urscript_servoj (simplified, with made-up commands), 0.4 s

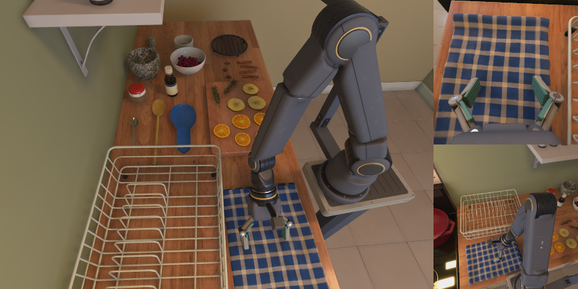R joints 20 28 13 144 67 34 17, 348 107 25, -1 61 -79, 100 2 0, 96. Camera 517 241 673, -12 -58 -81, -98 18 2
servoj([0.3508, 0.4828, 0.2324, 2.5204, 1.1634, 0.6000, 0.2926])
rq_move(0)

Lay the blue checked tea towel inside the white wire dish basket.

servoj([0.3558, 0.5062, 0.2414, 2.5218, 1.1945, 0.5809, 0.2578])
